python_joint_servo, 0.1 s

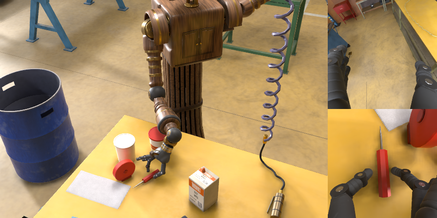R joints 23 7 70 -30 -82 155, 614 -438 39, 15 -59 -79, -92 -38 11, 35, tips 0 -28 144, 23 102 130, 0 25 146, -23 99 133. L joints 37 106 112 -116 89 -57, 455 633 713, 60 62 -50, 54 -78 -33, 126, tips 0 76 145, 23 -74 147, 0 -74 147, -23 -74 147. Torso joints 922. Camera 1877 -723 1493, -75 22 -63, 31 95 -4
right.servo_j([0.395, 0.126, 1.220, -0.516, -1.432, 2.701])
right.gripper.move(0.035)
right.move_thumb(0.000, -0.028, 0.144)
right.move_index(0.023, 0.102, 0.130)
right.move_middle(0.000, 0.025, 0.146)
right.move_ring(-0.023, 0.099, 0.133)
left.servo_j([0.654, 1.842, 1.949, -2.019, 1.554, -0.993])
left.gripper.move(0.126)
left.move_thumb(0.000, 0.076, 0.145)
left.move_index(0.023, -0.074, 0.147)
left.move_middle(0.000, -0.074, 0.147)
left.move_ring(-0.023, -0.074, 0.147)
torso.move(0.922)

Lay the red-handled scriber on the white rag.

right.servo_j([0.393, 0.134, 1.186, -0.504, -1.389, 2.713])
right.gripper.move(0.030)
right.move_thumb(0.000, -0.024, 0.145)
right.move_index(0.023, 0.103, 0.129)
right.move_middle(0.000, 0.022, 0.147)
right.move_ring(-0.023, 0.103, 0.130)
left.servo_j([0.658, 1.840, 1.952, -2.020, 1.558, -0.994])
